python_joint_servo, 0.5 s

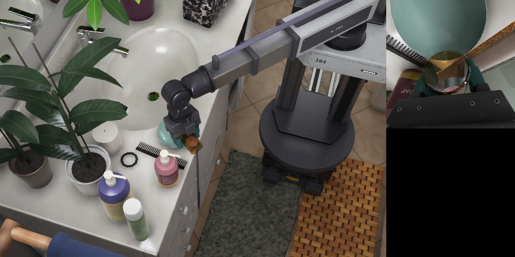R joints 40 117 117 12 -91 85, 556 -379 52, 12 17 -98, -82 58 0, 53. Torso joints 541. Base. Camera 1242 -103 1257, -51 -19 -84, -31 95 -2
arm.servo_j([0.702, 0.117, 0.117, 0.208, -1.588, 1.484])
arm.gripper.move(0.053)
torso.move(0.541)
base.move(0.000, 0.000, 0.000)

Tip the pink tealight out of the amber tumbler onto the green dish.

arm.servo_j([0.699, 0.117, 0.117, 0.198, -1.584, 1.487])
arm.gripper.move(0.048)
